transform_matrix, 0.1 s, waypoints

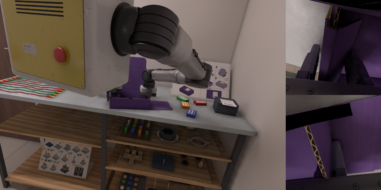R 531 -52 17, 2 1 -100, 53 -85 0, 3. L 417 121 33, 0 0 -100, 53 -85 0, 47. Base. Camera -369 -392 415, 87 36 -34, 41 -90 10
right matrix: 0.849 0.528 0.021 0.531 0.528 -0.849 0.010 -0.052 0.023 0.003 -1.000 0.017; gripper: 0.003
left matrix: 0.845 0.534 0.001 0.417 0.534 -0.845 0.003 0.121 0.003 -0.002 -1.000 0.033; gripper: 0.047
base: 0.000 0.000 0.000

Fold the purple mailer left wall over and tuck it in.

right matrix: 0.841 0.541 0.002 0.526 0.541 -0.841 -0.005 -0.051 -0.001 0.005 -1.000 0.004
left matrix: 0.845 0.534 -0.007 0.412 0.534 -0.845 0.003 0.128 -0.004 -0.006 -1.000 0.029; gripper: 0.044
base: 0.000 0.001 0.000
